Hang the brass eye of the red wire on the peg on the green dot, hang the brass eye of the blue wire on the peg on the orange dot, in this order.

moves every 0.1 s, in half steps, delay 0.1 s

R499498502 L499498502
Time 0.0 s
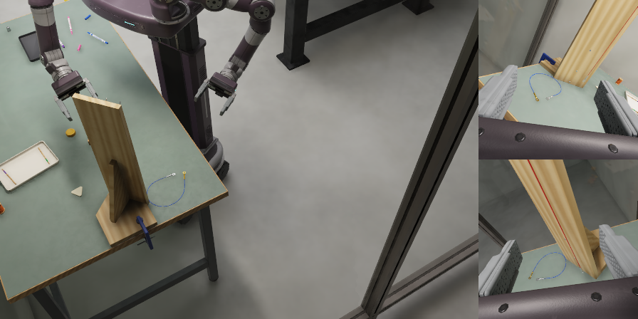C553 R369813541553529421415518450094e344733614 L467844574455507411413473542094e514775626

B497503500
B489512500
B478522500
B469531500
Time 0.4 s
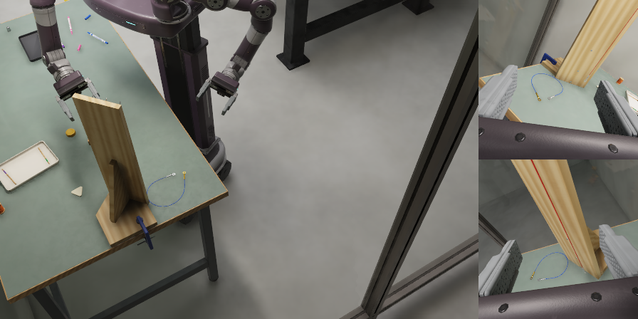C553 R372813541554529421416519450094e347732614 L470844575455507411413473542094e517775627

B464537500
B462540500
B463538500
R490502498 B468533500
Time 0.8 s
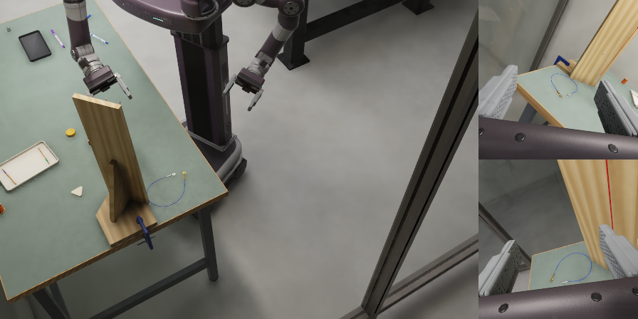C553 R398813546553529421415518450094e368732618 L495845580455507411414473542094e539775631

B477524499
B488513500
B496505500
B500505500
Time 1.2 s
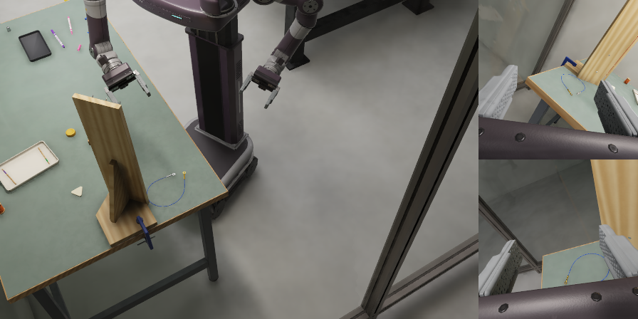C553 R409813549553529420415518450094e382733621 L507844582455507411414472542094e553775634

B501511500
B502519500
B502526500
B502532500
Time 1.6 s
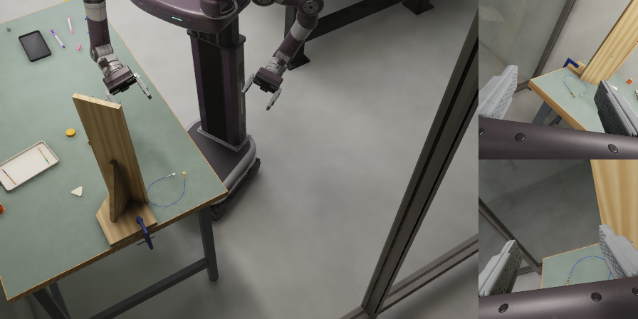C553 R412813545553529420415518450094e387733618 L510844578455507411413473542094e557775630

B502537500
B502542500
B502546500
B503550500
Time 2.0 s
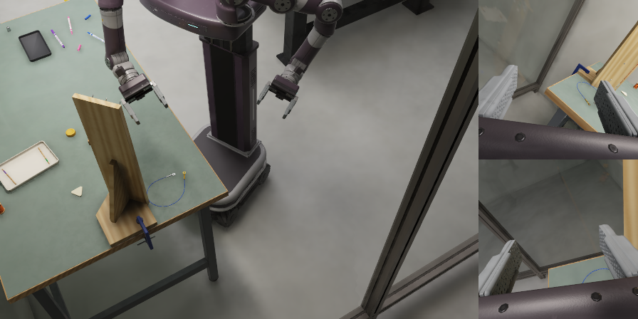C553 R427813534553529421415518450094e400733608 L525844567455507411413473542094e570775621

B503555500
B503558500
B503560500
B504562500
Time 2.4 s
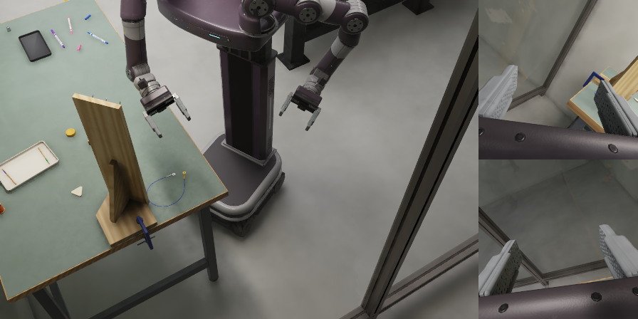C553 R447813520553529421415518450094e419733594 L545844553455507411414473542094e589775607

B504563500
B503564500
B503564500
B504562501
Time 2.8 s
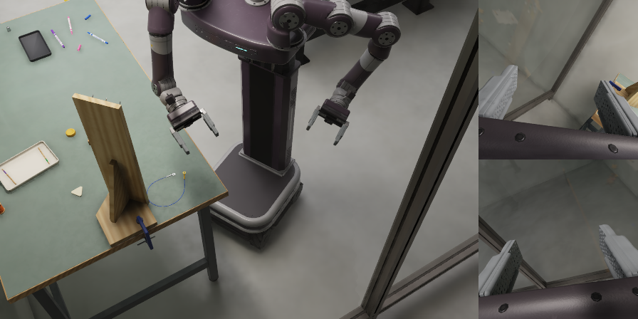C553 R469813503553529421415518450094e441733578 L567844536455507411414473542094e612775590

B504560501
B503559500
B503556500
B503552500
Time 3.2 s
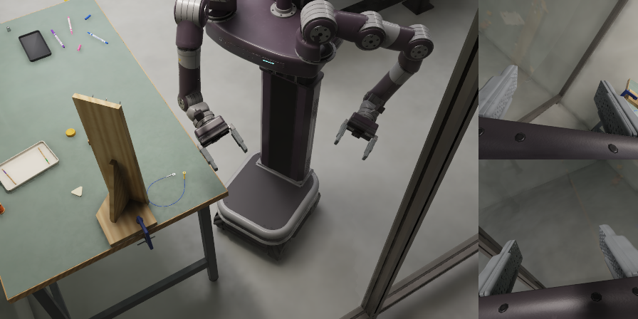C553 R491813487553529421415518450094e463733561 L589844520455507411413473542094e634775574

B503549500
B502544500
B502539500
B502533500
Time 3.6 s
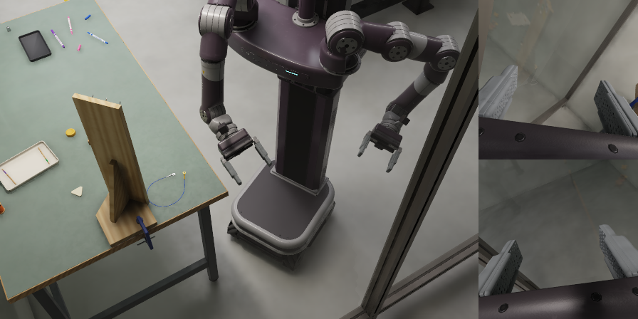C553 R508813474553529421415518450094e480733548 L606845507455507411413473542094e651775561

B501528500
B501521500
B501515500
B501509500
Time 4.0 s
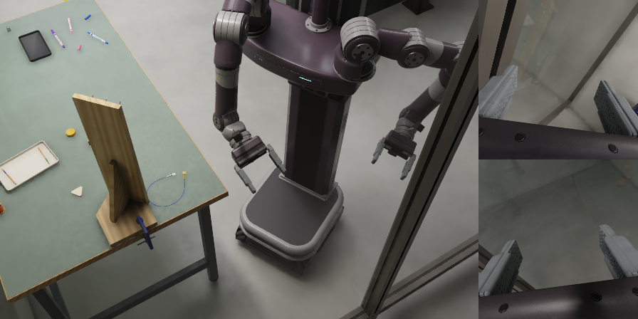C553 R517813468553529421415518450094e490733541 L615845501455507411414473542094e661775554

hold
hold
hold
hold
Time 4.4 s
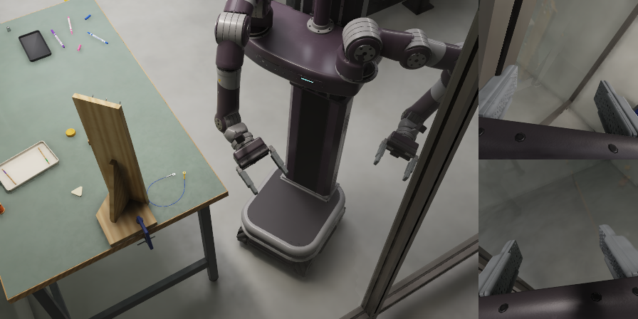C553 R518813467553529421415518450094e492733539 L616844500455507411413473542094e663775552

hold
R481490513500502500460
R457480527500506500460
R434470540500510500460
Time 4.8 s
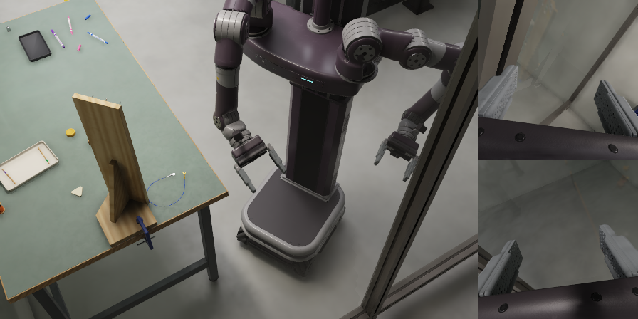C553 R515811469552529420415518451094e491732540 L616845500455507411414473542094e663775552

R419464549500512500500
R413462553502512501500
R413460553502514501460
R415462552502514501472
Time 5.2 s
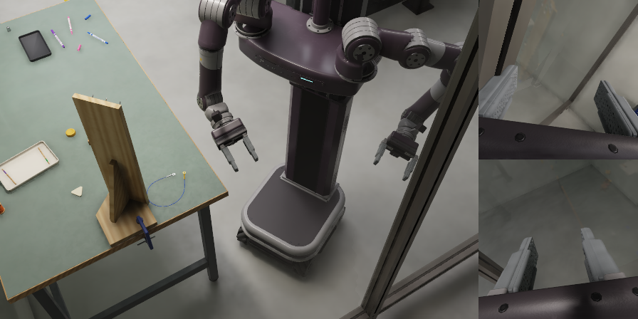C553 R498804479544530416410518459039e482723548 L616844500455507411413473542094e663775552

R415462552501512503500
R413462553501514503500
R411462552503514503500
R411462552503514503500
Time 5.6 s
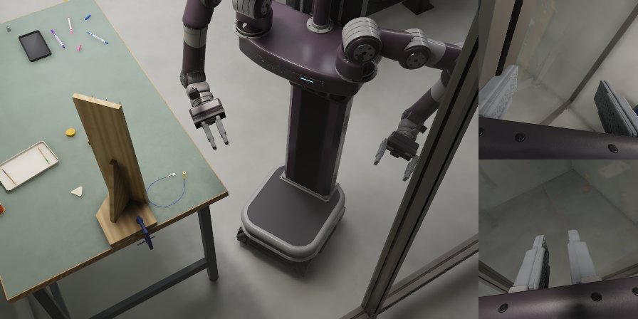C553 R479796491534532412406516469026e474714560 L616844500455507411414473542094e663775552

R410462554503516503500
R413462553505516504500
R413462553505516504500
R411462552505518504500
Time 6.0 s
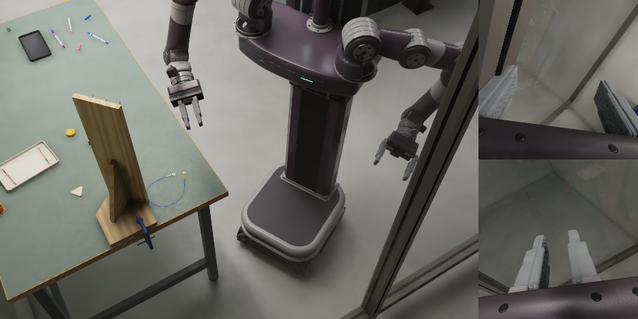C553 R460787503523535409403514481026e469705573 L616844500455507411413473542094e663775552

R411462552506518505500
R410462554506518505500
R410464554506518505500
R410464554506518505500
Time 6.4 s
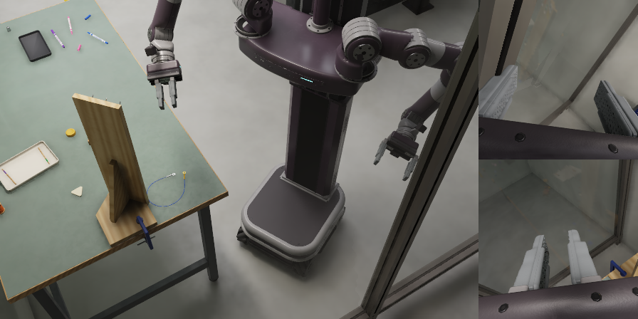C553 R441779515510540409401511494026e468699584 L616844500455507411413473542094e663775552

R410462554507520503500
R410462554509520504500
R410464554508520506500
R408462553508522506500
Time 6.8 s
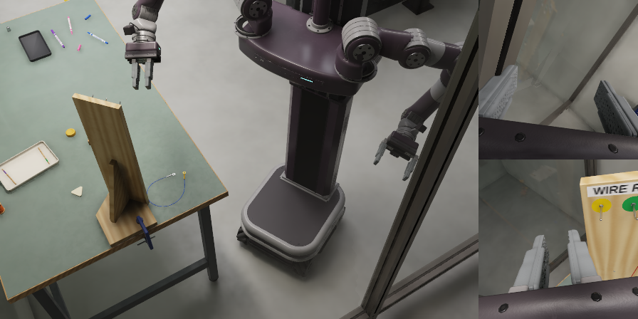C553 R422771526496545411401508509026e468694592 L616844500455507411413473542094e663775552

R407462555508522506500
R409464556511522505500
R412464555511522505500
R427470546507520503500
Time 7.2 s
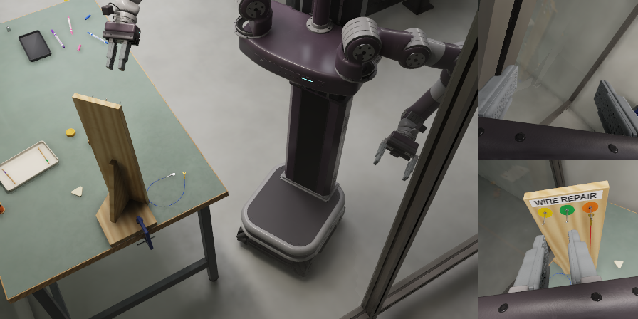C553 R403763539480551416403503524026e468691597 L616844500455507411413473542094e663775552

R445478535505516502500
R469486519
R489494506501504503500
hold
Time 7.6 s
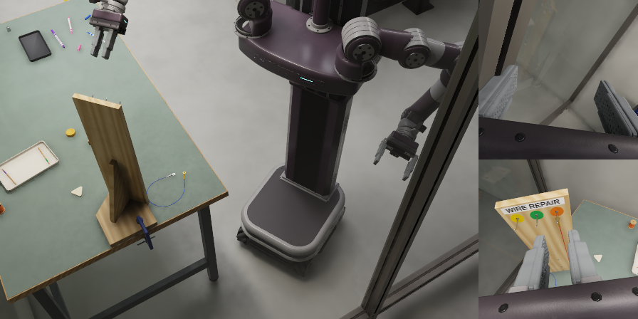C553 R393759545472553420406500533026e466691599 L616844500455507411413473542094e663775552

hold
R498516490503500499495
R496534479
R492552468
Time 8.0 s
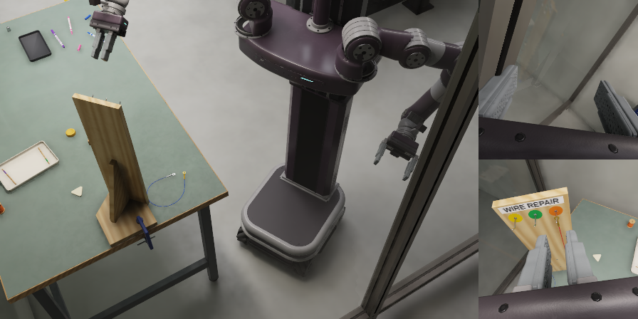C553 R393761543472554420406500533021e466691599 L616844500455507411413473542094e663775552

R489562460503500499500
R489564456
R489562451503502499500
R486558448504502500500
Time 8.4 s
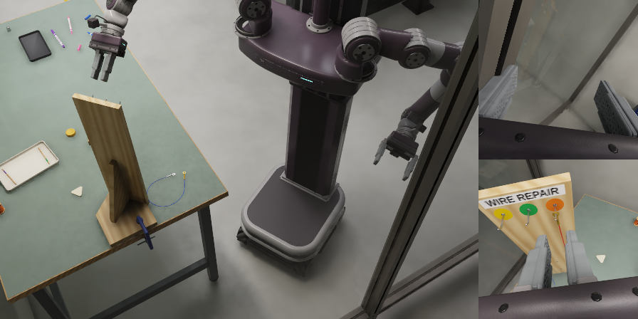C553 R391775534473555421406500533021e459698594 L616844500455507411413473542094e663775552

R484550449505502498500
R488536459
R490520474
R494506489499500502500
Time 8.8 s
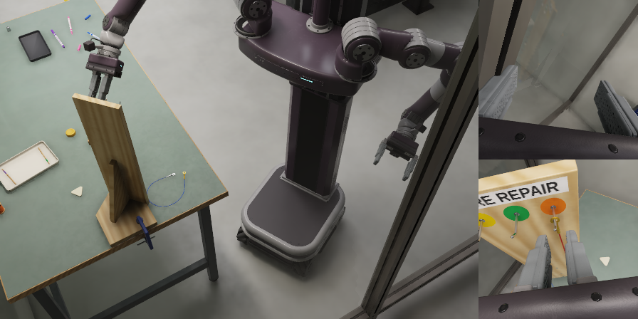C553 R388784524473558423406500534021e453705587 L616844500455507411413473542094e663775552

hold
hold
hold
hold
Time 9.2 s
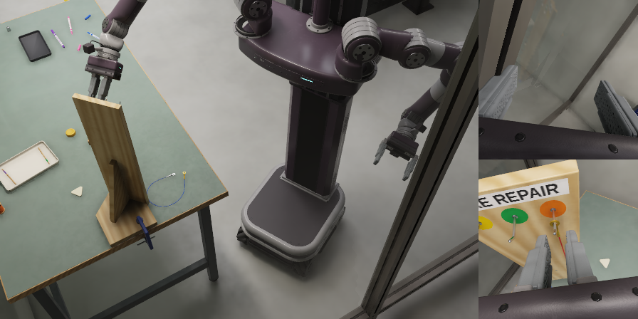C553 R388785523472557423406500534021e453706586 L616844500455507411413473542094e663775552

hold
R497504492
R495510487
R494508489
R496504494
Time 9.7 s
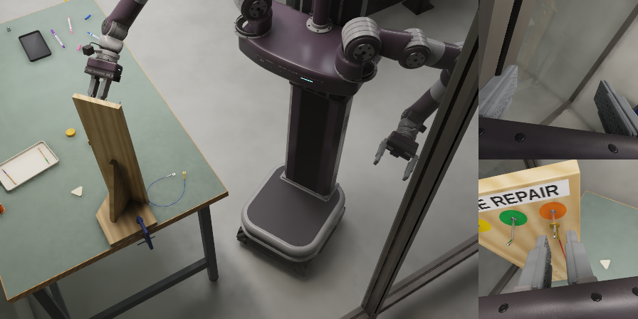C553 R387786522472557423406500534021e452708585 L616844500455507411413473542094e663775552

hold
hold
R502498501500500500479
hold
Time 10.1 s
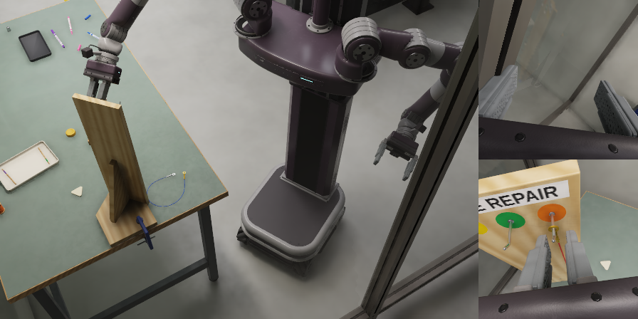C553 R387787521472557423406500534021e452708584 L616844500455507411413473542094e663775552

R500500500
hold
hold
hold
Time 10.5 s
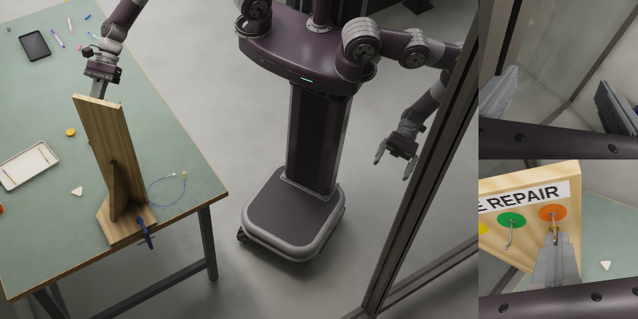C553 R387786521472557423406500534003e452708584 L616844500455507411413473542094e663775552

R500500504511500496500
R501498507521500492500
R501498507524500491500
R501496507523500493500
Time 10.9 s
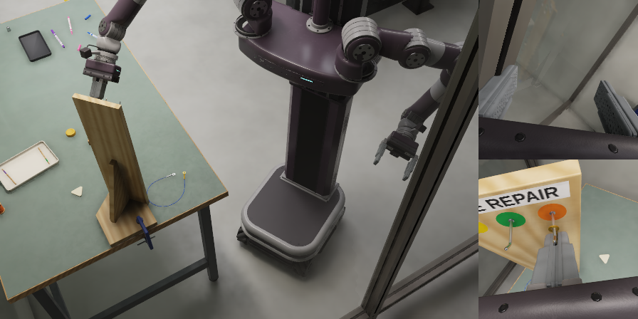C553 R387786522474564428406500534003e452706584 L616844500455507411413473542094e663775552

R500496504520500496500
R498498504515500496500
hold
hold
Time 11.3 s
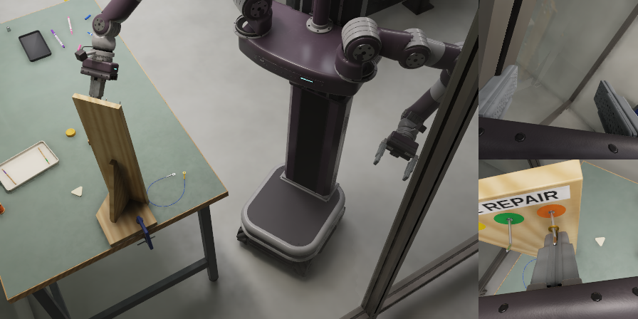C553 R387786523478575438406500533003e453704582 L616844500455507411413473542094e663775552

hold
hold
hold
hold
hold
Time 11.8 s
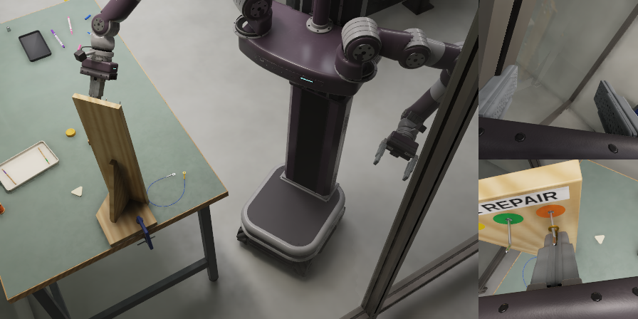C553 R387786523478576438406500533003e453704581 L616844500455507411413473542094e663775552

hold
hold
R501498503503500499500
R502498505505500498500
R503500508508500497500
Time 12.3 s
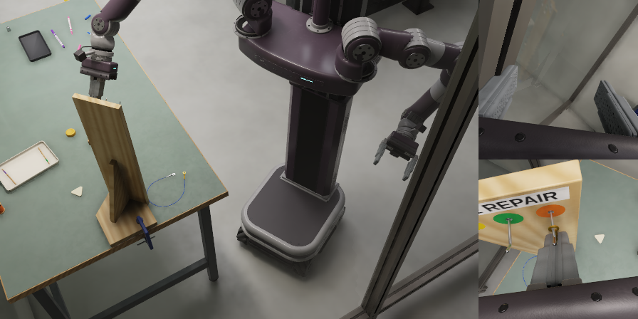C553 R387786523478576439406500533003e453704581 L616844500455507411413473542094e663775552

R504500511508500497500
R503498512505500498500
R503498512505500498500
R504496511505500498500
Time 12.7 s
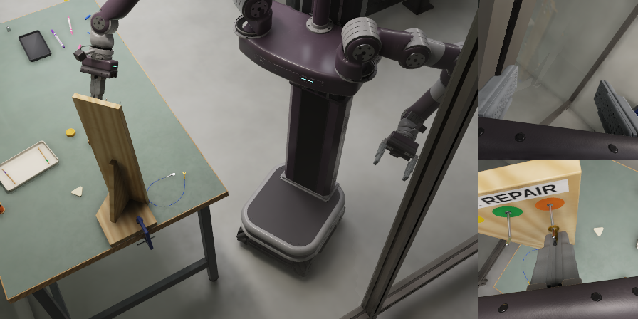C553 R388786525480580443406500533003e453703582 L616844500455507411413473542094e663775552

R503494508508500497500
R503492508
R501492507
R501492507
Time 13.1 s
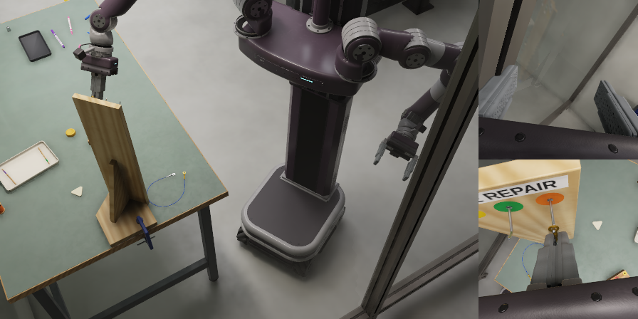C553 R389784527481582446406500533003e454702582 L616844500455507411413473542094e663775552

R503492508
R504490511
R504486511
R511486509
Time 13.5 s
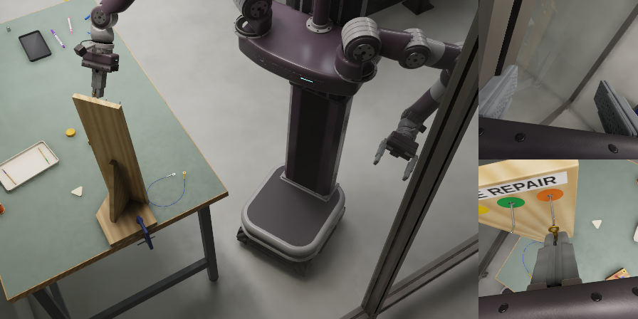C553 R390783529481582446406500533003e455700583 L616844500455507411413473542094e663775552

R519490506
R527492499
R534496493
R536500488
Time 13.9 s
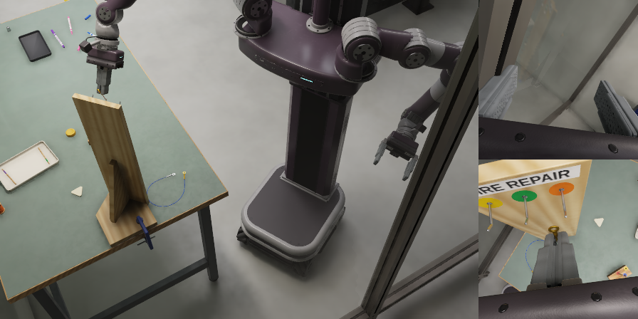C553 R394781529481582446406500534003e458697584 L616844500455507411413473542094e663775552

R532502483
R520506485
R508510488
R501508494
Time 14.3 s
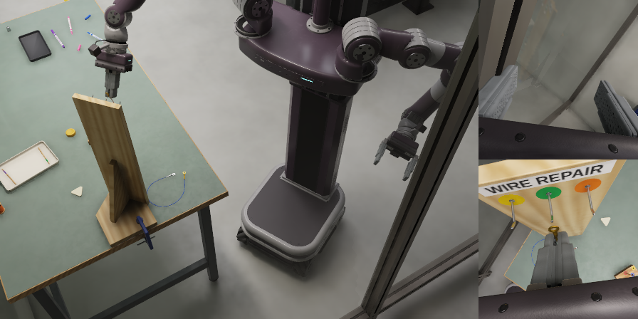C553 R400782526481582446406500533003e462695583 L616844500455507411413473542094e663775552

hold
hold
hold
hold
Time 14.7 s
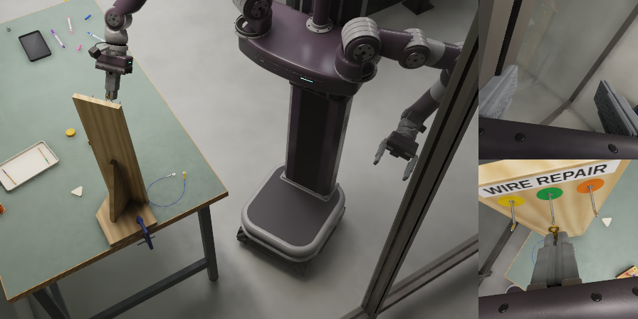C553 R400782525481582446406500533003e462696582 L616844500455507411413473542094e663775552

hold
hold
hold
hold
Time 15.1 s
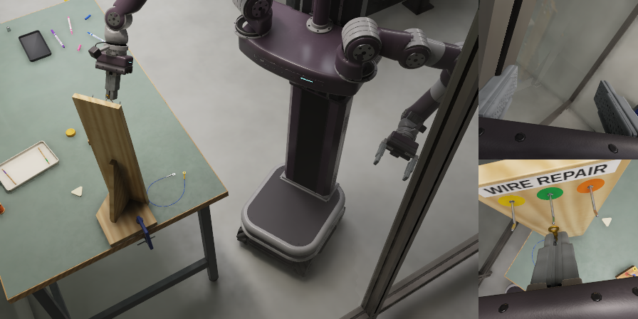C553 R400782525481582446406500533003e462696582 L616844500455507411413473542094e663775552

hold
hold
hold
hold
